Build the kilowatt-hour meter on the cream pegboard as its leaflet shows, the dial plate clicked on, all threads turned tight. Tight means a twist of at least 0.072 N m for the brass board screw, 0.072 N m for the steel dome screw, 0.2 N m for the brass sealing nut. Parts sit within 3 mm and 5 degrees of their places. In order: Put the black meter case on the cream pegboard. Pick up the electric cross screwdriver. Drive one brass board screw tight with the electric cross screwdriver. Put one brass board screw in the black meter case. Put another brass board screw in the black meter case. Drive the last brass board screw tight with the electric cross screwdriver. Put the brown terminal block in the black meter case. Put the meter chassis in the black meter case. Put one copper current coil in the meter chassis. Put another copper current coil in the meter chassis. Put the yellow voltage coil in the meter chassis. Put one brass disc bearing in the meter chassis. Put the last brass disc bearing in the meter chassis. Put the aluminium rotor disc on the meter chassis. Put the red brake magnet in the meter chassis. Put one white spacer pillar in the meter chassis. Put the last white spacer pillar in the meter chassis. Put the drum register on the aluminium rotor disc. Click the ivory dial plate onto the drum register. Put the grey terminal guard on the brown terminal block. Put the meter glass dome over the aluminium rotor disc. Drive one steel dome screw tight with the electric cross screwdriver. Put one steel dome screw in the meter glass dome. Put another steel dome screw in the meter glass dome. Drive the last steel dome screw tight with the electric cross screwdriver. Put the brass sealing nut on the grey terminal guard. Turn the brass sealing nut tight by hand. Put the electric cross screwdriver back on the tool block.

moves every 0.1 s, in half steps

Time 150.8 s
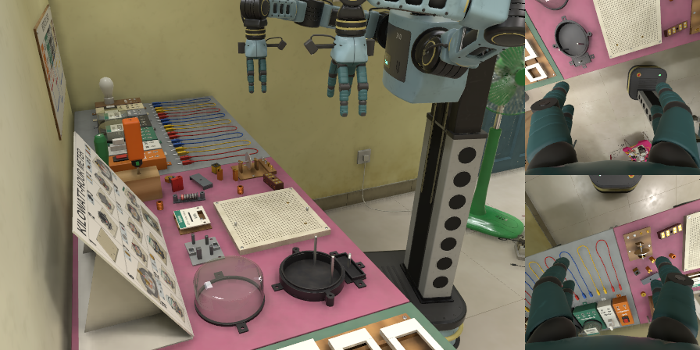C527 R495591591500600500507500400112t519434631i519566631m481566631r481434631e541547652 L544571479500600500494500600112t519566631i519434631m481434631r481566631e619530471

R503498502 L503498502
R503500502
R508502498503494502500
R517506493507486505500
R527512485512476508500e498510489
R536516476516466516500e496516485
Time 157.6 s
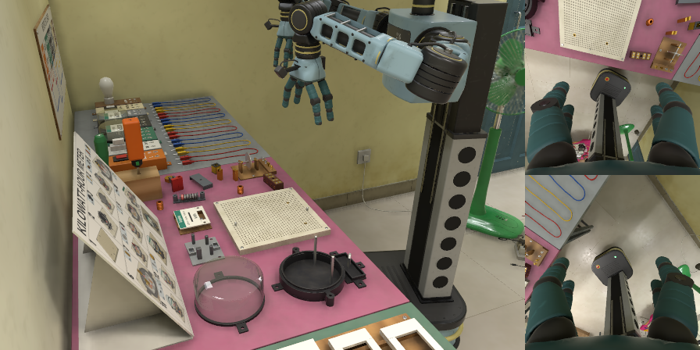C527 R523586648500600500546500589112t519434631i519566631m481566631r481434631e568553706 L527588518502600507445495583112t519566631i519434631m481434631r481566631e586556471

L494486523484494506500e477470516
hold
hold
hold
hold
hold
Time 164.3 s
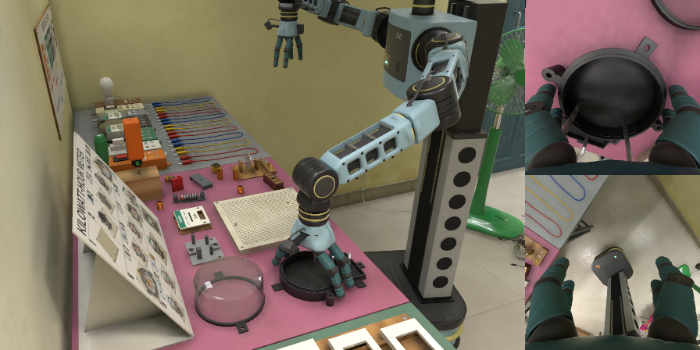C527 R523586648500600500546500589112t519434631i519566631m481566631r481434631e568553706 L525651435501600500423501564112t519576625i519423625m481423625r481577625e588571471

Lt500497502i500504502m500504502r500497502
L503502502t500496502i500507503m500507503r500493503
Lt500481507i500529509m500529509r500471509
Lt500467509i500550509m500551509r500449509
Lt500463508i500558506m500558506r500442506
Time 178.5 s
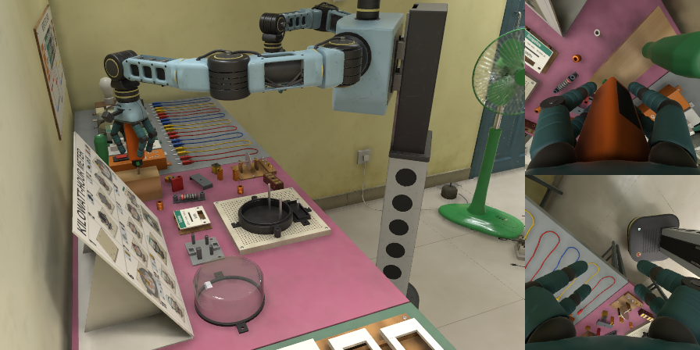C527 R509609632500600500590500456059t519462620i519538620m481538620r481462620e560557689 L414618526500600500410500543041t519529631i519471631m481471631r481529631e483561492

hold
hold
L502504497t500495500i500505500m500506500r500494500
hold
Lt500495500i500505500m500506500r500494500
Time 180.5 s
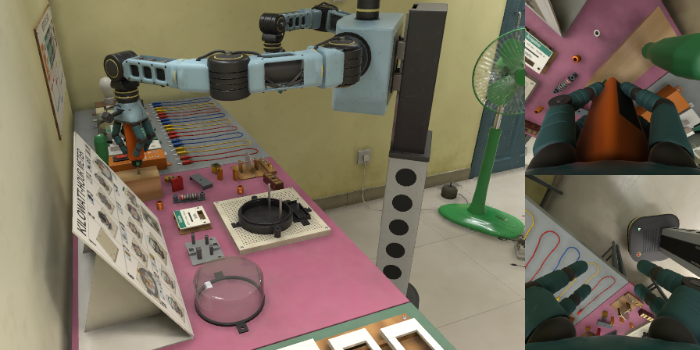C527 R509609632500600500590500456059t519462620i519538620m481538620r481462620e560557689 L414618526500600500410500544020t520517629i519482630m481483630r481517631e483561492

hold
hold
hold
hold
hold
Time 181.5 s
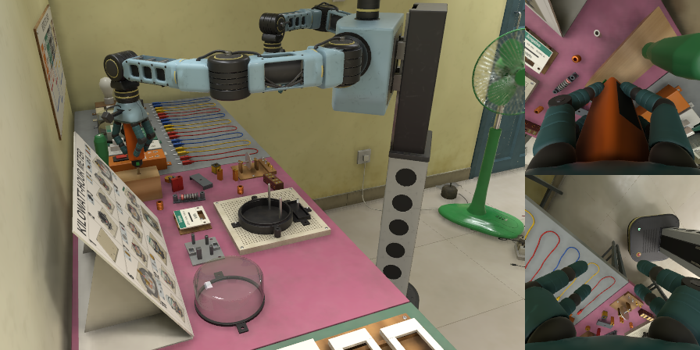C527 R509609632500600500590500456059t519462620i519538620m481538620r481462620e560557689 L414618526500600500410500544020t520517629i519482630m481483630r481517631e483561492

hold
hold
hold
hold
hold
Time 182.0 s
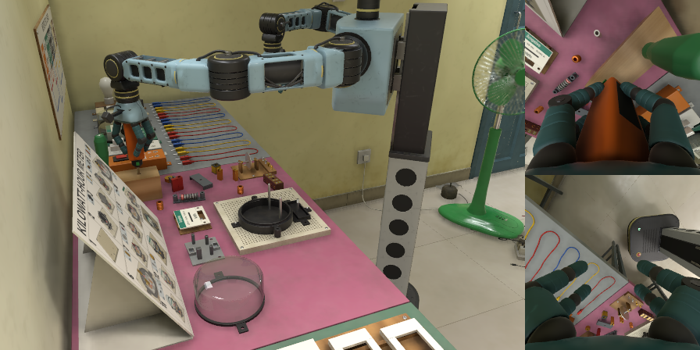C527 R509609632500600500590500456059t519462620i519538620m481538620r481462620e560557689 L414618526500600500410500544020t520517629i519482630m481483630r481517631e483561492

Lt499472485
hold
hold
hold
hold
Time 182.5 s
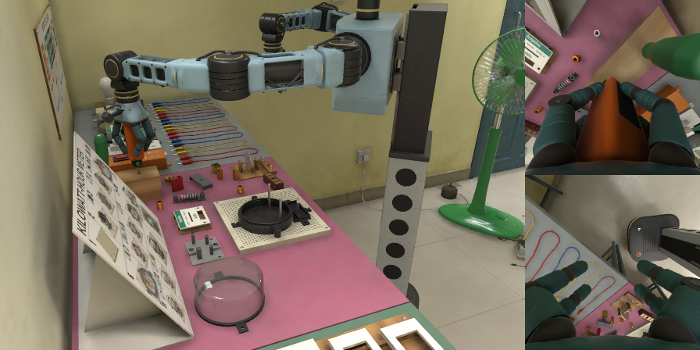C527 R509609632500600500590500456059t519462620i519538620m481538620r481462620e560557689 L414618526500600500410500544020t520517629i519482630m481483630r481517631e483561492

hold
hold
hold
hold
hold
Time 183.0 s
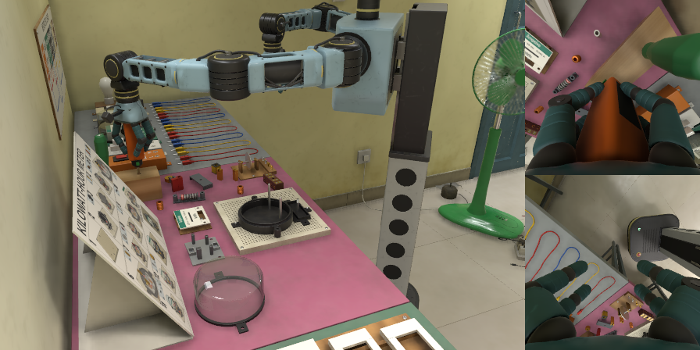C527 R509609632500600500590500456059t519462620i519538620m481538620r481462620e560557689 L414618526500600500410500544020t520517629i519482630m481483630r481517631e483561492

hold
hold
hold
hold
hold
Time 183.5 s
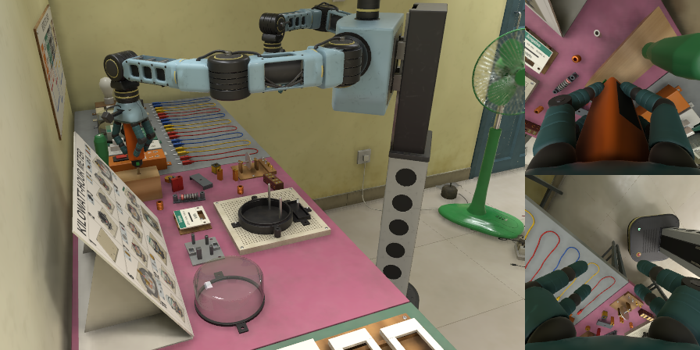C527 R509609632500600500590500456059t519462620i519538620m481538620r481462620e560557689 L414618526500600500410500544020t520517629i519482630m481483630r481517631e483561492

hold
hold
hold
hold
hold
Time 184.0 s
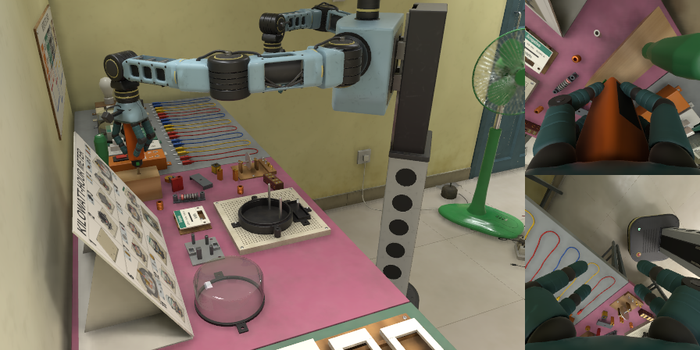C527 R509609632500600500590500456059t519462620i519538620m481538620r481462620e560557689 L414618526500600500410500544020t520517629i519482630m481483630r481517631e483561492

hold
hold
Lt498473486i501543469m501542469r501457468
hold
hold
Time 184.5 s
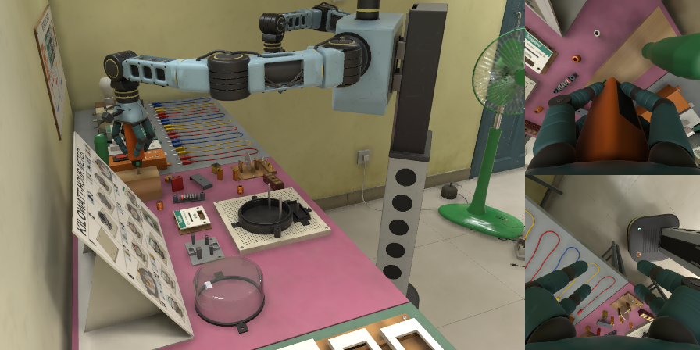C527 R509609632500600500590500456059t519462620i519538620m481538620r481462620e560557689 L414618526500600500410500544020t519518630i519482630m481483630r481517631e483561492

hold
hold
hold
hold
R503520507500488500500t500512490i500488490m500488490r500512490 L502502497
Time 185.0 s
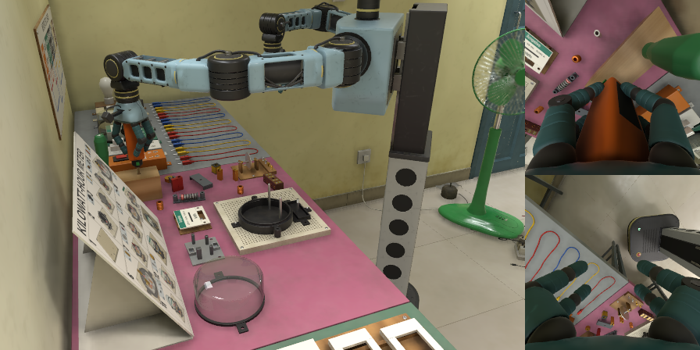C527 R509609632500600500590500456059t519462620i519538620m481538620r481462620e560557689 L414618526500600500410500544020t519518630i519482630m481483630r481517631e483561492

R503544517500476500500 L502498497
R503570527500454500500t500511491i500489491m500489491r500511491 L502492497
R503586534500438500500t500508496i500491495m500491495r500509495 L503482499
R504594537500428500500t500510498i500491497m500491497r500509497 L503462499t499474488i501541472m501540472r501460472
R507592536501428503500t500501499i500498498m500498498r500502498 L504436501t499480492i501535480m501534480r501466479
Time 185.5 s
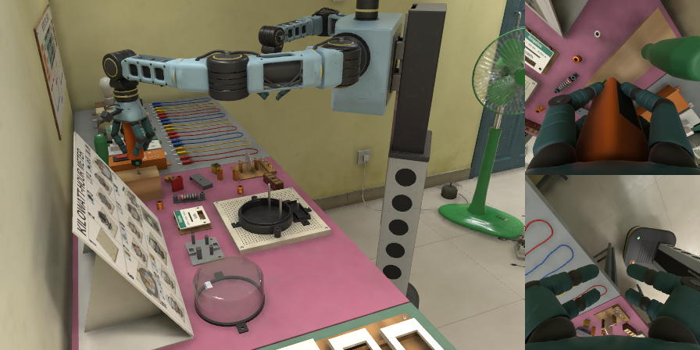C527 R508621637501600500599499484027t519479609i519522610m481522610r481478610e563562691 L414616526501600500410501544020t519518630i519482630m481483630r481517631e483561492

R508584530501438503500t500508495i500489493m500489493r500511493 L507404500499500502500t499477489i501538475m501538475r501462475
R507570525501452503500t500503499i500496498m500496498r500504498 L515380496t499473487i501542471m501541471r501459470
R506548516t500509495i500488493m500488493r500512493 L546374483t499472486i501543469m501542469r501457468
Rt500500502i500501503m500501503r500500503 L582384467i501543469m501542469r501457468
R503508502502494501500t500503499i500495499m500495499r500505499 L616406452i501543469m501542469r501457468
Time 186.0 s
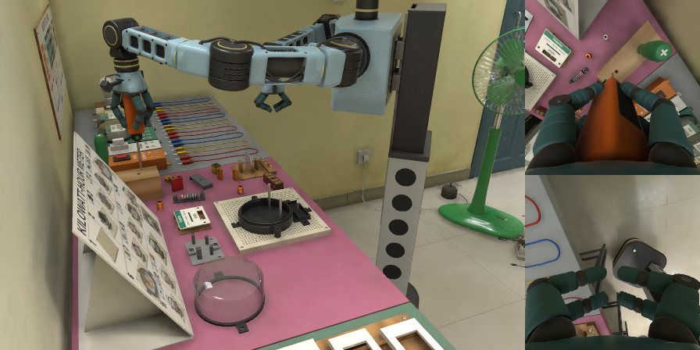C527 R509634641500600500599500514010t519486606i519513605m481513605r481487605e566567692 L417598525499600500410500543020t519518630i519482630m481483630r481517631e485554487

Rt500497503i500504505m500504505r500496505 L635426443i501543469m501542469r501457468
Ri500503503m500503503 L638450442
R502500501500500500500r500496503 L629468448
L602494459
L573512472
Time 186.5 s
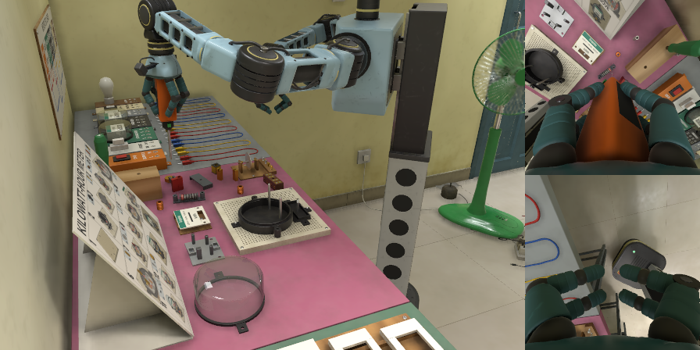C527 R509634641500600500599500515016t519484609i519516609m481516609r481484609e566567692 L441587515498600500410499543020t519518630i519482630m481483630r481517631e500554467

L542518485
L522514493
hold
hold
hold
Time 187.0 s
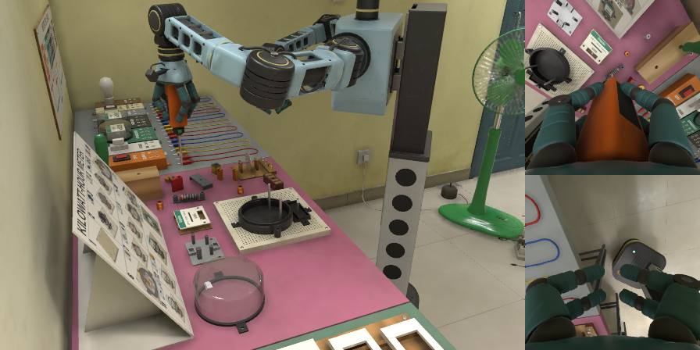C527 R509634642500600500599500515016t519484609i519516609m481516609r481484609e566567692 L448589512500600499410500544020t519518630i519482630m481483630r481517631e503556464

L504496501
Li501543468m501542469r501457468
hold
B498502504
B493509514
B485518530
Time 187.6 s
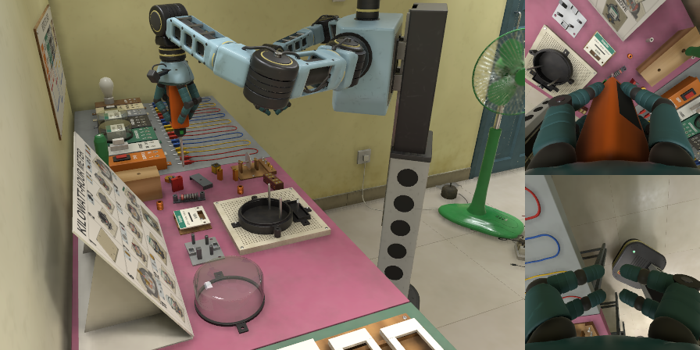C527 R508635638500600499598500518016t519484609i519516609m481516609r481484609e564567690 L450589507500600499409501541020t519518630i519482630m481483630r481517631e505556461

B477527545
Li501543468m501542469r501457468 B470534558
Li501543468m501542469r501457468 B465540568
Li501543468m501542469r501457468 B462543574
Li501543468m501542469r501457468 B461543575
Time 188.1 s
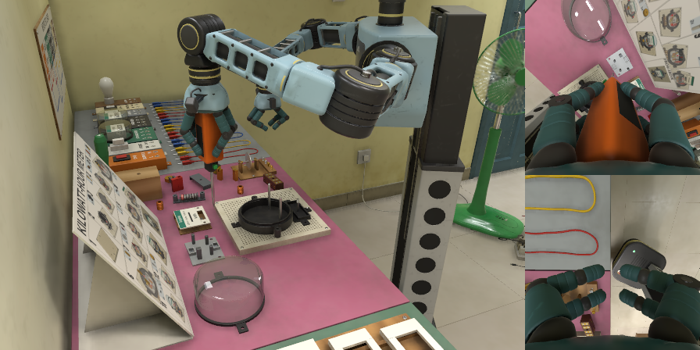C527 R504634595500600500592500539016t519484609i519516609m481516609r481484609e549567662 L477589454500600500402500520020t519518630i519482630m481483630r481517631e538556425

Li501543468m501542469r501457468 B462542573
Li501543468m501542469r501457468 B465539567
R502500504 Li501543468m501542469r501457468 B471533557
Li501543468m501542469r501457468 B478526544
Li501543468m501542469r501457468 B486517529
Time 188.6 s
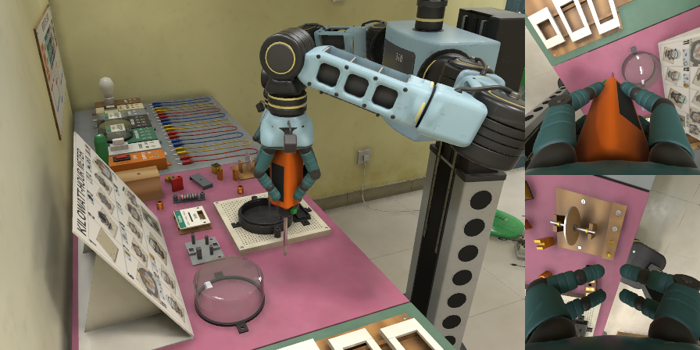C527 R509634557500600501582500557016t519484609i519516609m481516609r481484609e538567629 L512589413500600500400500499020t519518630i519482630m481483630r481517631e579556396

Li501543468m501542469r501457468 B493508513
Li501543468m501542469r501457468
Li501543468m501542469r501457468
Li501543468m501542469r501457468
Li501543468m501542469r501457468
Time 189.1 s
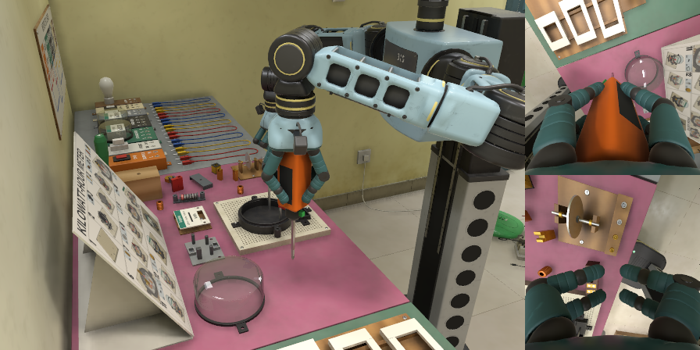C527 R509635556500600500581500558016t519484609i519516609m481516609r481484609e538567625 L513589413500600499400500498020t519518630i519482630m481483630r481517631e584556394

Li501543468m501542469r501457468
Li501543468m501542469r501457468
Li501543468m501542469r501457468
Li501543468m501542469r501457468
Li501543468m501542469r501457468
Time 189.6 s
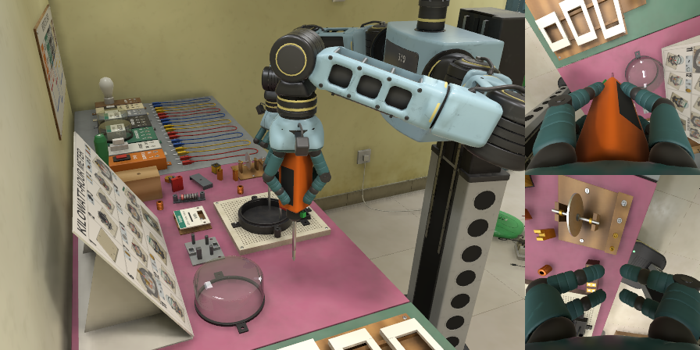C527 R509634555500600500581500558016t519484609i519516609m481516609r481484609e538567625 L513589412500600500400500498020t519518630i519482630m481483630r481517631e584556394

Li501543468m501542469r501457468
Li501543468m501542469r501457468
Li501543468m501542469r501457468
Li501543468m501542469r501457468
R501510503 Li501543468m501542469r501457468
R499530504 Li501543468m501542469r501457468
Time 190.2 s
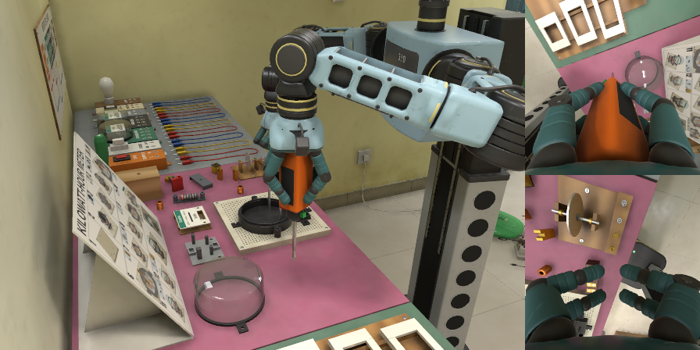C527 R509635555500600500581500558016t519484609i519516609m481516609r481484609e538567625 L513589412500600500400500498020t519518630i519482630m481483630r481517631e584556394

R498548506 Li501543468m501542469r501457468
R498558506500502500500 Li501543468m501542469r501457468
R500550507 Li501543468m501542469r501457468
R501532506 Li501543468m501542469r501457468
Li501543468m501542469r501457468
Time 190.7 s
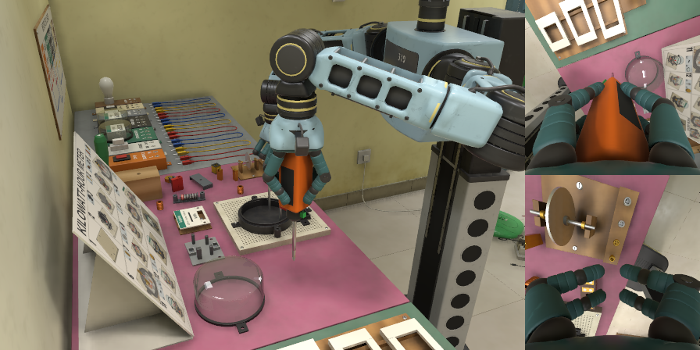C527 R509644556501600500582499558016t519484609i519516609m481516609r481484609e537570625 L513589412500600500400500498020t519518630i519482630m481483630r481517631e584556394

Li501543468m502542469r501457468
Li501543468m502542469r501457468
R502500501 Li502543468m502542469r502457468
Lt499473487i502543468m502542469r502457468
R502506501 Li502543468m502542469r502457468
R501514503 Li502543468m502542469r502457468
R502522504 Li502543468m502542469r502457468
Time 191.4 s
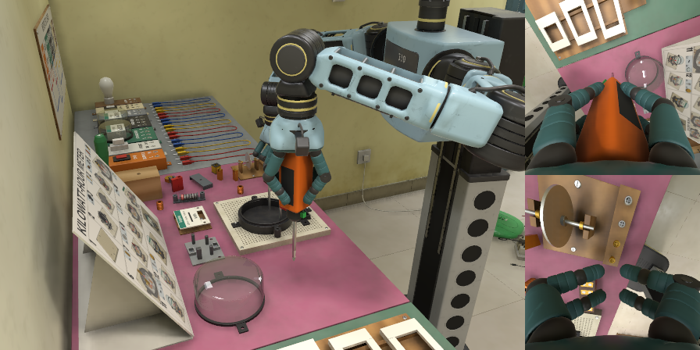C527 R509646556500600500582499557016t519484609i519516609m481516609r481484609e537571624 L513589412500600500400500498020t519517630i519482630m481483630r481517631e584556394

R502528504 Li502543468m502542469r502457468
R501526503 Li502543468m502542469r502457468
R502522501 Li502543468m502542469r502457468
Li502543468m502542469r502457468
R502506501 Li502543468m502542469r502457468
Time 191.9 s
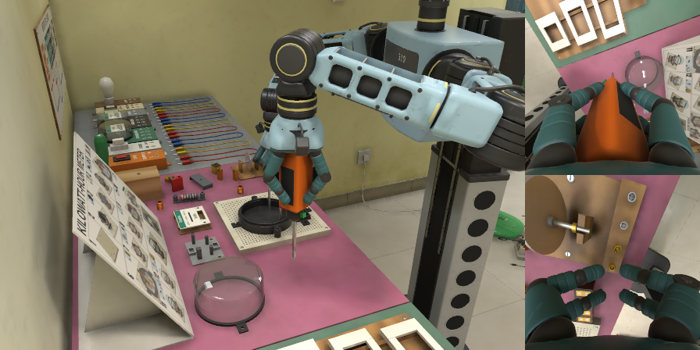C527 R509650556500600500582499558016t519484609i519516609m481516609r481484609e537573624 L513589412500600500400500498020t519517630i519482630m481483630r481517631e584556394

Li502543468m502542469r502457468
Li502543468m502542469r502457468
Lt498473487i502543468m502542469r502457468
Li502543468m502542469r502457468
Li502543468m502542469r502457468
Rt500505500i500495500m500495500r500505500 Li502543468m502542469r502457468
R503498502 Li502543468m502542469r502457468
Rt500505500i500495500m500495500r500505500 Li502543468m502542469r502457468
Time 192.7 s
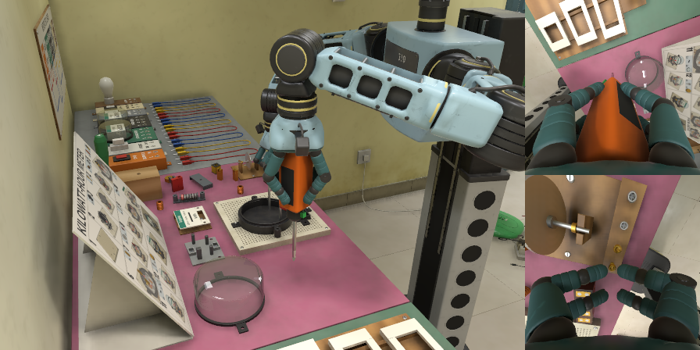C527 R509650556500600500582500557010t519487609i519513609m481513609r481487609e537573624 L513589412500600500400500498020t519518630i519482630m481483630r481517631e584556394

Rt500505500i500495500m500495500r500505500 Li502543468m502542469r502457468
Rt500505500i500495500m500495500r500505500 Li502543468m502542469r502457468
Rt500505500i500495500m500495500r500505500 Li502543468m502542469r502457468
Rt500504500i500495500m500495500r500505500 Li502543468m502542469r502457468
Rt500501499i500498499m500498499r500502499 Li502543468m502542469r502457468
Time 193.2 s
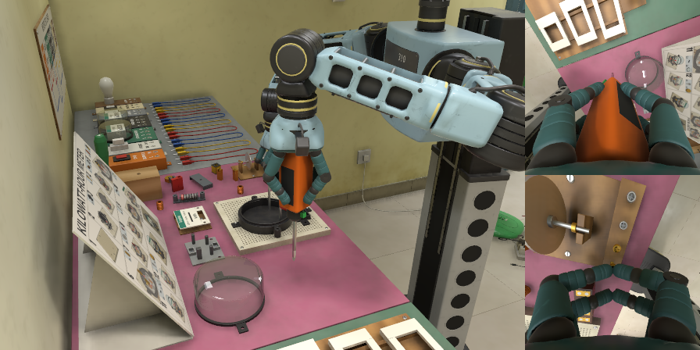C527 R509650556500600500582500557000t519493610i519508610m481507609r481493609e537573624 L513589412500600500400500498020t519518630i519482630m481483630r481517631e584556394

Ri500497497m500499498r500501498 Li502543468m502542469r502457468
Rt500501498 Li502543468m502542469r502457468
Rt500503498i500496497m500497498r500503498 Li502543468m502542469r502457468
Rt500503499i500496498 Li502543468m502542469r502457468
Li502543468m502542469r502457468
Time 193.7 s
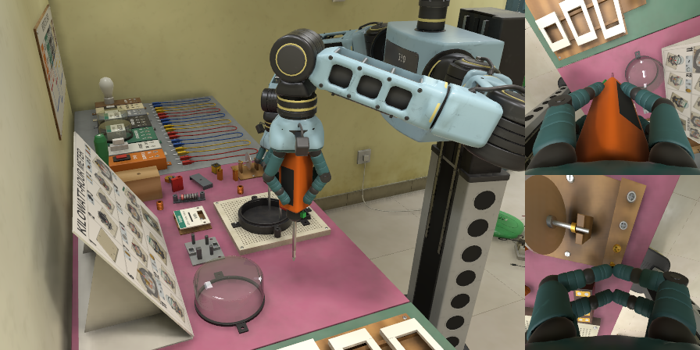C527 R509650556500600500582500558000t519493609i519508610m481506609r481494609e537573624 L513589412500600500400500498020t519518630i519482630m481483630r481517631e584556394

Li502543468m502542469r502457468
Li502543468m502542469r502457468
Li502543468m502542469r502457468
Li502543468m502542469r502457468
Li502543468m502542469r502457468
Li502543468m502542469r502457468
R503496502 Li502543468m502542469r502457468
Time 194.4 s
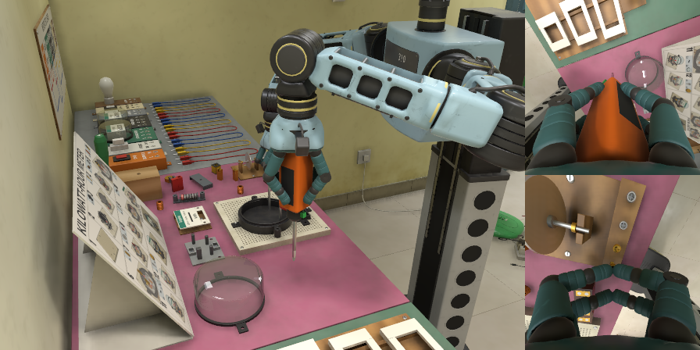C527 R509650556500600500582500558000t519493610i519508610m481506609r481494609e537573624 L513589412500600500400500498020t519518630i519482630m481483630r481517631e584556394

R503492502 Li502543468m502542469r502457468
R502488501 Li502543468m502542469r502457468
R501484503 Li502543468m502542469r502457468
R502474501 Li502543468m502542469r502457468
R501458498 Li502543468m502542469r502457468
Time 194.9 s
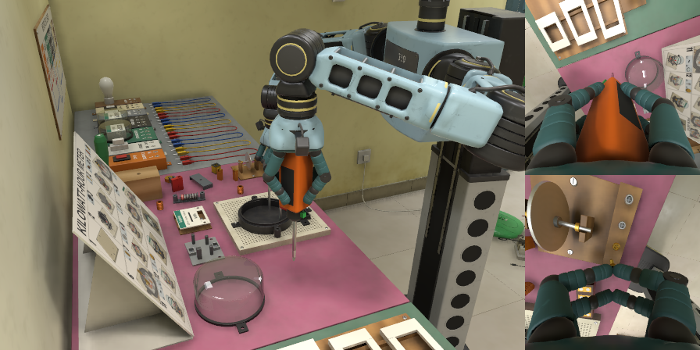C527 R509648556500600500582500558000t519493610i519508610m481506609r481494609e538572624 L513589412500600500400500498020t519518630i519482630m481483630r481517631e584556394

R507444476 Li502543468m502542469r502457468
R518440439 Li502543468m502542469r502457468
R526444399e443488431 Li502543468m502542469r502457468
R534456370e430492405 Li502543468m502542469r502457468
R535466354 Li502543468m502542469r502457468
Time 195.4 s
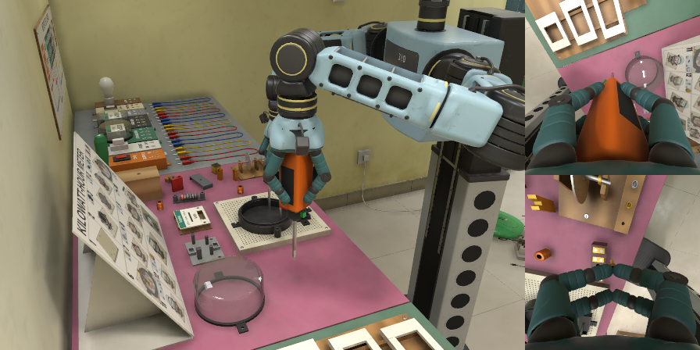C527 R512637541500600501582500557000t519493610i519508610m481506609r481494609e531570617 L513589412500600499400500498020t519518630i519482630m481483630r481517631e584556394

R537474348 Li502543468m502542469r502457468
R540478348 Li502543468m502542469r502457468
R541480346 Li502543468m502542469r502457468
R541484346 Li502543468m502542469r502457468
R541486343 Li502543468m502542469r502457468
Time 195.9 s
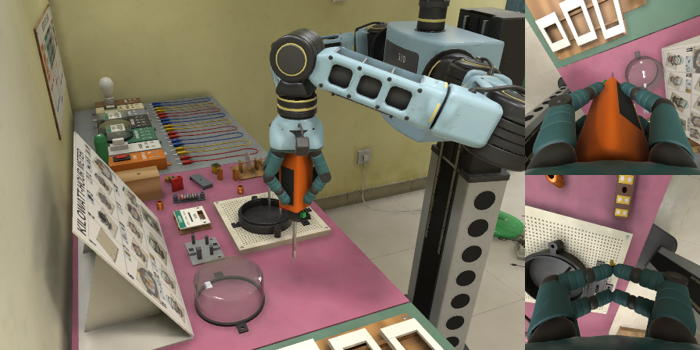C527 R519633514501600501582499557000t519493610i519508610m481506609r481494609e520571590 L513589412500600499400500498020t519518630i519482630m481483630r481517631e584556394

R542494344 Li502543468m502542469r502457468
R541506346 Li502543468m502542469r502457468
R538524358 Li502543468m502542469r502457468
R533546379 Li502543468m502542469r502457468
R524562412 Li502543468m502542469r502457468
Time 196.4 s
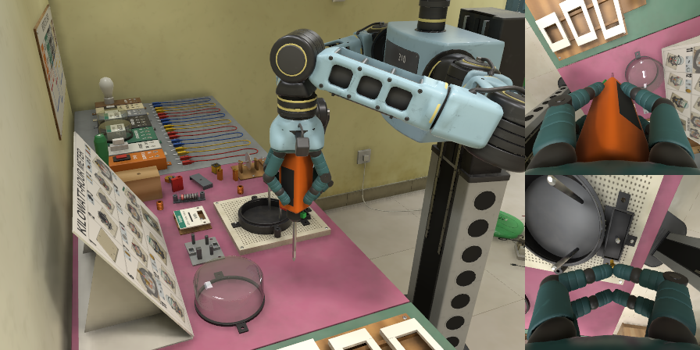C527 R527637483501600502582498557000t519493610i519508610m481506609r481494609e522573561 L513589412500600500400500498020t519518630i519482630m481483630r481517631e584556394

R515566447 Li502543467m502543468r502457467
R507556476 Li502543467m502543468r502457467
Li502543467m502542469r502457468
R502518501i500495496 Lt499473487i502543468m502542469r502457468
Li502543468m502542469r502457468
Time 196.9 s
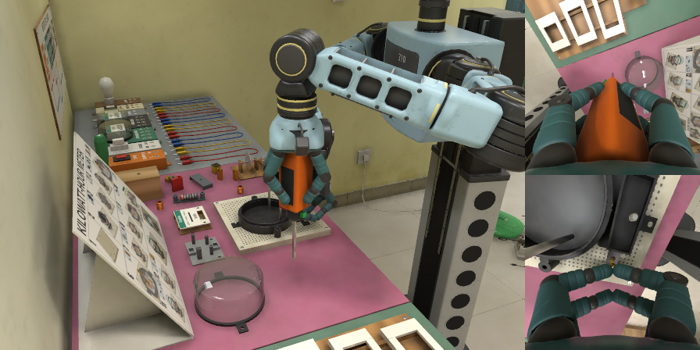C527 R528645478500600501582499558000t519493610i519508610m481506609r481494609e525578553 L513589412500600500400500498020t519518630i519482630m481483630r481517631e584556394

Li502543467m502542468r502457467
Li502543467m502542468r502457467
Li502543467m502542468r502457467
Li502543467m502542468r502457467
Li502543467m502542468r502457467
R502498504 Li502543467m502542468r502457467
Li502543467m502542468r502457467
Li502543467m502542468r502457467
R501498503 Li502543467m502542468r502457467
Li502543467m502542468r502457467
Li502543467m502542468r502457467
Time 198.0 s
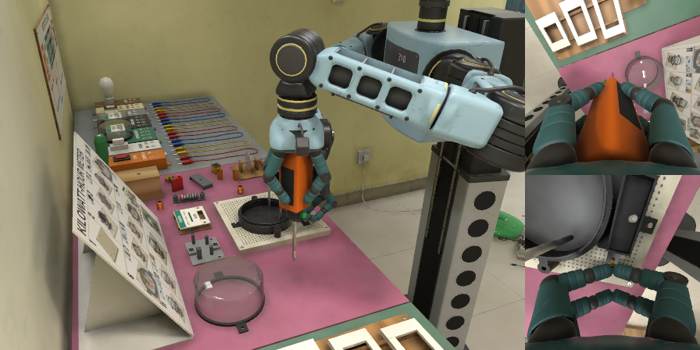C527 R528645478500600500582500557000t519493610i519508610m481506609r481494609e525578554 L513589412500600500400500498020t519518630i519482630m481483630r481517631e584556394

Li502543467m502542468r502457467
Li502543467m502542468r502457467
R503500502 Li502543467m502542468r502457467
R506500502 Li502543467m502542468r502457467
R506502502 Li502543467m502542468r502457467
R505504503 Li502543467m502542468r502457467
R503508502 Li502543467m502542468r502457467
R503510502 Li502543467m502542468r502457467
